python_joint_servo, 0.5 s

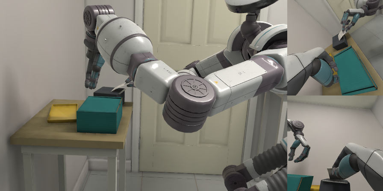R joints 82 57 -77 139 -54 -67 119, 656 -77 117, 86 43 -28, 40 -22 89, 0, tips 21 50 153, 25 66 155, 9 54 83. L joints 110 45 -52 101 86 -88 -30, 771 179 164, 15 21 -97, -23 96 17, 14, tips 21 -41 153, 30 -75 154, 6 -75 155. Torso joints 274. Base. Camera 531 1334 431, 4 -97 -25, -100 -5 3
right.servo_j([1.431, 0.992, -1.352, 2.424, -0.939, -1.176, 2.082])
right.gripper.move(0.000)
right.move_thumb(0.021, 0.050, 0.153)
right.move_index(0.025, 0.066, 0.155)
right.move_middle(0.009, 0.054, 0.083)
left.servo_j([1.927, 0.782, -0.915, 1.754, 1.506, -1.543, -0.526])
left.gripper.move(0.014)
left.move_thumb(0.021, -0.041, 0.153)
left.move_index(0.030, -0.075, 0.154)
left.move_middle(0.006, -0.075, 0.155)
torso.move(0.274)
base.move(0.000, 0.000, 0.000)

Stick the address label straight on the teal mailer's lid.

right.servo_j([1.442, 0.994, -1.338, 2.442, -0.909, -1.178, 2.061])
right.move_thumb(0.021, 0.054, 0.152)
right.move_index(0.025, 0.063, 0.154)
right.move_middle(0.009, 0.055, 0.081)
left.move_thumb(0.021, -0.041, 0.154)
